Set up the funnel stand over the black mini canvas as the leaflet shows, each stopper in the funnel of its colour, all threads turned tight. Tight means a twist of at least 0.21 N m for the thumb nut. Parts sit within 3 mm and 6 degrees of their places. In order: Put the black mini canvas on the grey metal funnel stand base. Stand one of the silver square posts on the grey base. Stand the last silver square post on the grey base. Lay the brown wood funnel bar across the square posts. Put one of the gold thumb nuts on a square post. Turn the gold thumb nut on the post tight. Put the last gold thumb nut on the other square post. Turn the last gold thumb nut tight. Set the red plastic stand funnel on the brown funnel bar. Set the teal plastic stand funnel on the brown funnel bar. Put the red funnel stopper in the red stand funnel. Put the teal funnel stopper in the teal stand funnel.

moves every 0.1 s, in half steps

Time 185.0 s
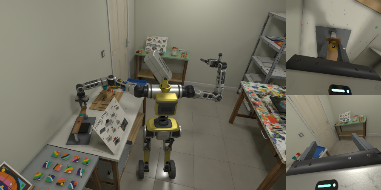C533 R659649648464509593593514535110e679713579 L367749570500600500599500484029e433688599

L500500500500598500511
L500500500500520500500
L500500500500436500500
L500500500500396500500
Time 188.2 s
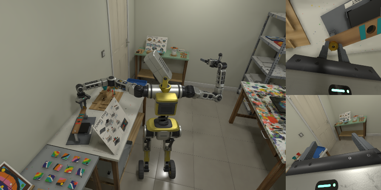C533 R659649648464509593593514535110e679713579 L367749570500600500437500423028e433691599

L500500500500614500500
L500500500500612500500
L500500502500612500500
L500500502500612500500
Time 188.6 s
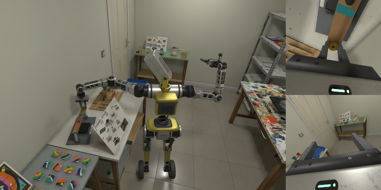C533 R659649648464509593593514535110e679714580 L367749570500600500401500485028e433691599

L500500500500612500500
L500500500500614498500
L500500500500614498500
L500500500500612500500
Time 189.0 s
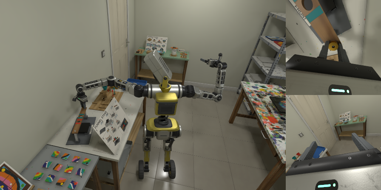C533 R659649648464509593593514535110e679714580 L367749570500600500423500564028e433690599

L500500500500612500500
L500500500500612500500
L502500500500612500500e500504502
L502500500500612500500
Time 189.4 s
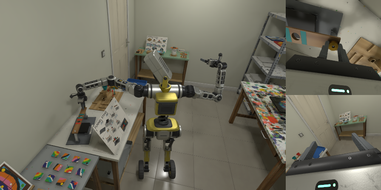C533 R659649648464509593593514535110e679714579 L367749570500600500506500600028e433689599

L500500500500612500500
L500500500500614500500
L500500500500614500500
L500500500500612500500
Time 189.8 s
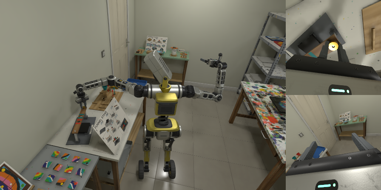C533 R659649648464509593593514535110e679713579 L367749570500600500571500570028e433689599

L500500500500612500500
L500500500500612500500
L500500500500612498500
L500500500500612498500
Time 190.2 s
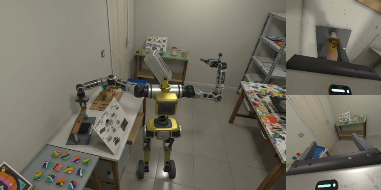C533 R659649648464509593593514535110e679714579 L367749570500600500600500495028e433687599

L500500500500598500513e500500500
L502500500500520500500
L500500500500436500500
L500500500500396500500
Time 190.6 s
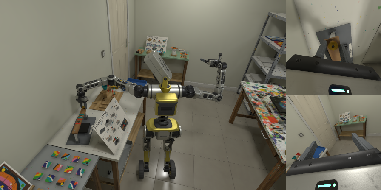C533 R659649648464509593593514535110e679714579 L367749570500600500595500468041e433687599

L500500500500388500500
L500500500500388500500
L500500500500388500500
L500500500500388500500
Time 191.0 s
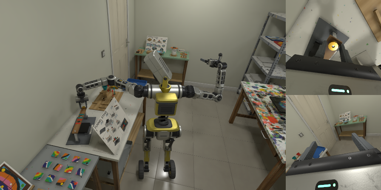C533 R659649648464509593593514535110e679714579 L367749570500600500592500539041e433688599

L500500500500388500500
L500500500500388500500
L500500500500386502500
L500500500500386502500
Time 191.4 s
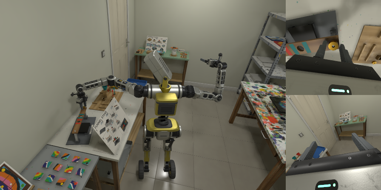C533 R659649648464509593593514535110e679714579 L367749570500600500523500597041e433689599

L500500500500388500500e500512502
L500500500500388500500
L500500500500388500500
L500500502500388500500
